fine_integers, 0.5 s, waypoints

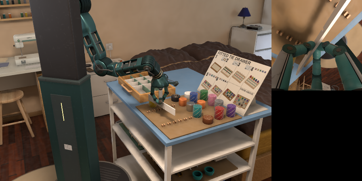R 108 -425 101, 0 -1 -100, -78 62 -1, 0, tips 0 -12 152, 5 3 151, -6 3 149. Base. Camera -1151 -758 724, 86 32 -39, 34 -94 -3
10830,-42525,10147,13681,-28258,118,0,0,-1228,15189,502,290,15121,-550,318,14885,0,0,0

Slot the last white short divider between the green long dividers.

15756,-43571,12860,22778,-21447,425,3242,0,1674,13239,-2627,-1569,11997,2299,-1295,12267,-1,2,2
